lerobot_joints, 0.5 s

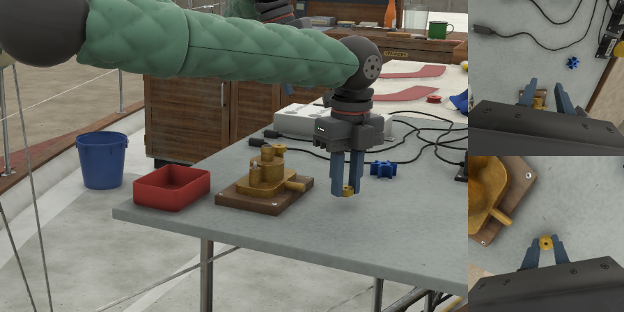R joints 75 22 -89 76 -102 80 -84, 890 -12 35, 0 0 -100, 67 74 0, 25. L joints 45 37 -46 116 -135 102 -48, 753 186 159, 36 -4 -93, 92 -19 36, 36. Torso joints 772. Camera 1072 -1117 424, -31 90 -29, 94 33 2
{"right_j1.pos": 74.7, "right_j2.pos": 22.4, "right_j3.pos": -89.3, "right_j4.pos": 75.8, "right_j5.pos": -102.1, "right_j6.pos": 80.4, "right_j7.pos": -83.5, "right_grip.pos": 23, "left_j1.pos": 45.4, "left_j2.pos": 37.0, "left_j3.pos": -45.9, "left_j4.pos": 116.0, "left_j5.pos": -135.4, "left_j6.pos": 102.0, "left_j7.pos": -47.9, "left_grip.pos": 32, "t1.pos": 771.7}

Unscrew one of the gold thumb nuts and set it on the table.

{"right_j1.pos": 73.5, "right_j2.pos": 21.6, "right_j3.pos": -89.6, "right_j4.pos": 74.2, "right_j5.pos": -102.8, "right_j6.pos": 79.5, "right_j7.pos": -80.6, "right_grip.pos": 0, "left_j1.pos": 45.4, "left_j2.pos": 37.1, "left_j3.pos": -45.8, "left_j4.pos": 115.7, "left_j5.pos": -135.3, "left_j6.pos": 101.8, "left_j7.pos": -48.1, "left_grip.pos": 32, "t1.pos": 771.8}
